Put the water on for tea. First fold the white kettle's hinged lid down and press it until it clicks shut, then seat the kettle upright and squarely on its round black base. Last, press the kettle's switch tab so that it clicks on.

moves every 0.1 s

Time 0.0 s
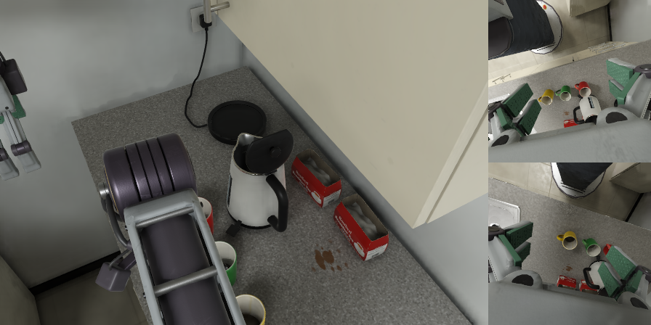C549 R478639322500600500453500588112e506600228 L414619372499600500453499588112e320589391

R499499498 L499499498500500500460
L503503503501500498460
L509510511503500494460
L515519520504499490460
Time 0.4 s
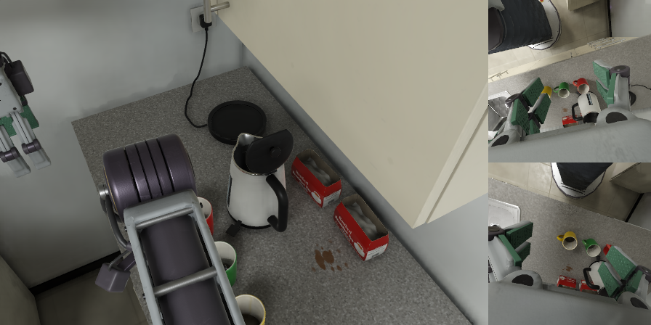C549 R477639322500600500453500588112e506600228 L417622375505600503453500588072e320592393

L520525528506498487460
L521526529507499486460e499538516
L520523525506499487460e494525506
L518520522506499488471e489512497
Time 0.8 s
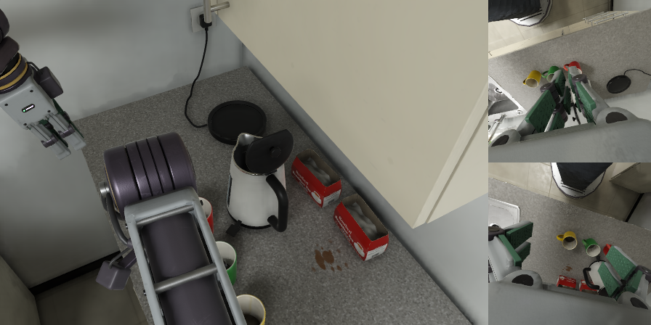C549 R477639323500600499453500588112e506600228 L426634388523597511451502587000e318606399

L520522523507498487500e487504492
R500498497 L525526525507498485500
L530526524508498483500
L533525520508498483500
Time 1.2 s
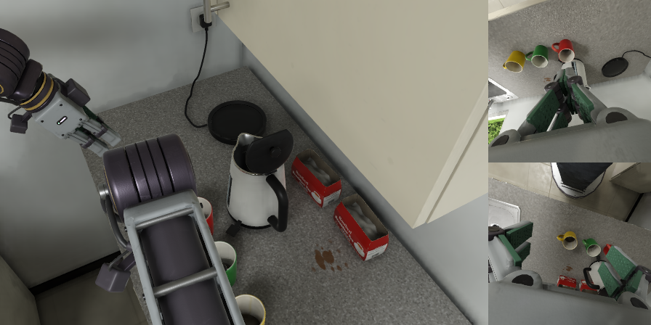C549 R478639322500600500453500588112e506600228 L438645399543588521450503586000e314607395

L536523514507499485500
L539520507505500489500
L538516501503499492500
L532511497503499494500
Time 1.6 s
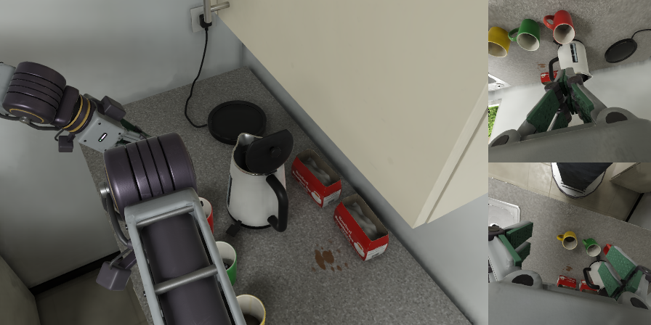C549 R478639323500600499453500588112e506600228 L454655402554580527449505586000e323615404

L527506495503499495500
L525504494502499495500
L527505492502499495500e535548515
L530507490502500495500e541543510
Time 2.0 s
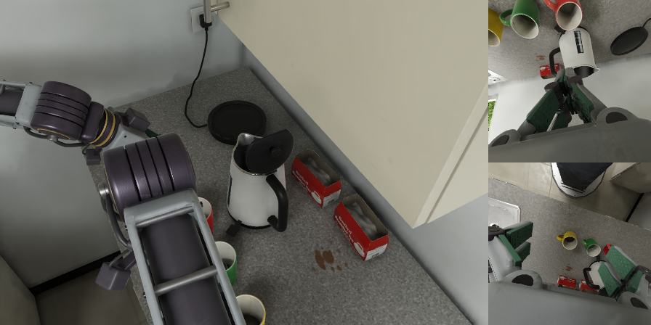C549 R477639322500600499453500588112e506600228 L466658400559575530449506586000e336634411

L535506489503500495500e542536509
L539508488503499494500e544527506
L545509486503499493500e548528503
R499498498 L548509485503499493500e550528500
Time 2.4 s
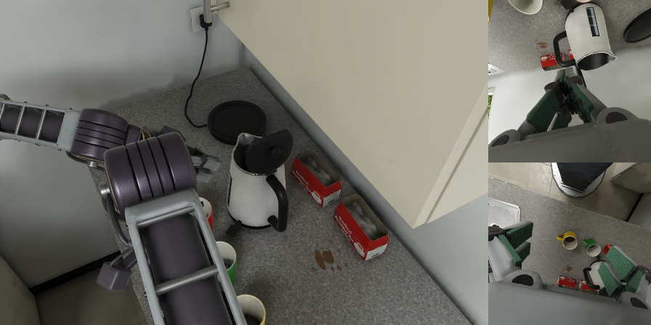C549 R478639322500600499453500588112e506600228 L484662395565569533449507586000e355648414

L547510485503499493500e549529495
L539508487503500494500
L529506490502500495500
L516503494
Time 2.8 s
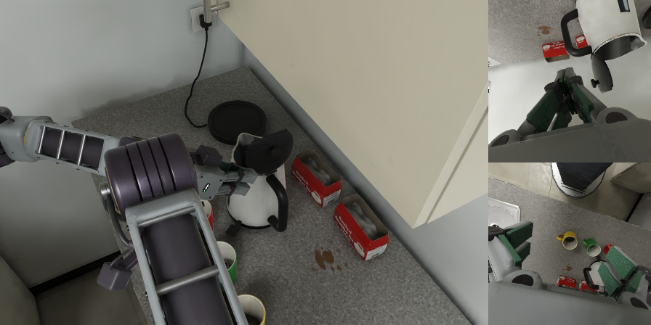C549 R478639322500600499453500588112e506599228 L500666391569563536449508586000e372658412

L505500497501500498500
hold
hold
hold
hold
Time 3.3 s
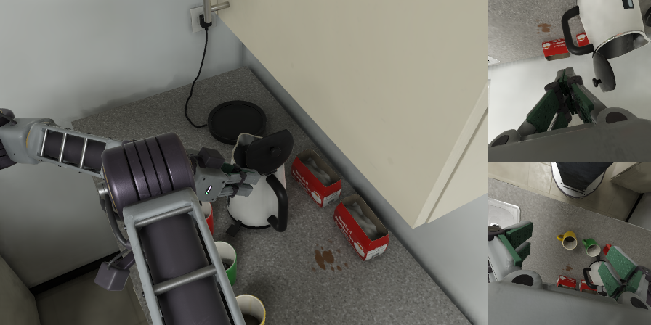C549 R477639322500600499453500588112e506599228 L501666391570562536449508586000e373658411

hold
L499497498
hold
hold
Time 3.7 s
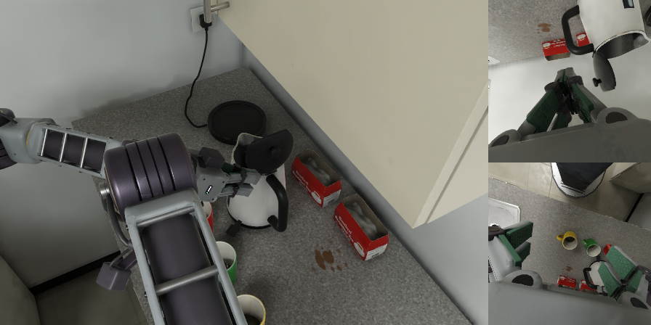C549 R478639322500600499453500588112e506599228 L501666391570562536449508586000e373658411

hold
L509499506
L521499515
L532499523
